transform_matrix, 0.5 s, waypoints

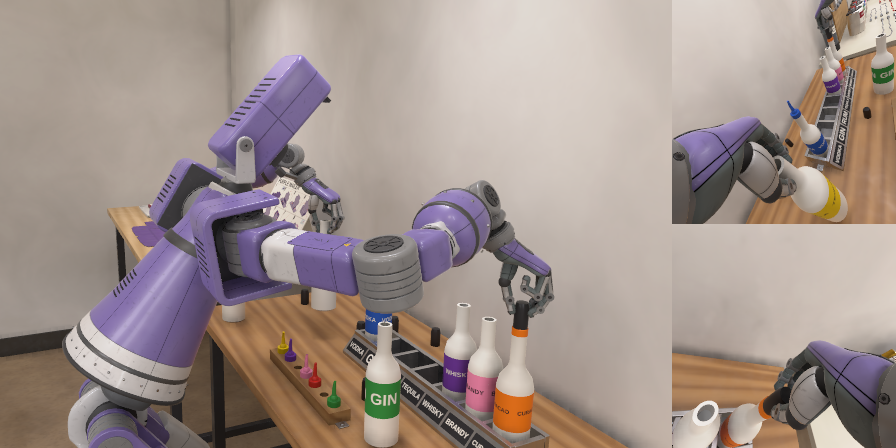R 530 -395 307, -1 0 -100, 86 -50 -1, 17, tips 14 27 124, 24 60 125, 5 60 125, -10 43 56. L 436 286 321, 0 -2 -100, -73 68 -1, 20, tips 15 -30 124, 23 -64 125, 6 -65 125, -10 -43 55. Base. Camera -257 -1222 703, 42 88 -22, 90 -43 2
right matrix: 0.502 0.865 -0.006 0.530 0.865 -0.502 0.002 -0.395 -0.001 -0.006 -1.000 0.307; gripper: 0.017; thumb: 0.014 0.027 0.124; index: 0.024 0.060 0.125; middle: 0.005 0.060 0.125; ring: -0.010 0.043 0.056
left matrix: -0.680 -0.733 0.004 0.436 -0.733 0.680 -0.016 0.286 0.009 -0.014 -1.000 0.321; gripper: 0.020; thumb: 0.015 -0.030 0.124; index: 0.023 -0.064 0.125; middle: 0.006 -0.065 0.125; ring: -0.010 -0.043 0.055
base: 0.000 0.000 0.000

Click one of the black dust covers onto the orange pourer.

right matrix: 0.502 0.865 -0.006 0.530 0.865 -0.502 0.003 -0.395 0.000 -0.007 -1.000 0.309; gripper: 0.003; thumb: 0.017 0.057 0.113; index: 0.021 0.044 0.119; middle: 0.006 0.047 0.119
left matrix: -0.699 -0.715 0.003 0.426 -0.715 0.699 -0.005 0.267 0.002 -0.006 -1.000 0.323; gripper: 0.005; thumb: 0.017 -0.050 0.117; index: 0.021 -0.052 0.121; middle: 0.006 -0.057 0.122; ring: -0.010 -0.043 0.056
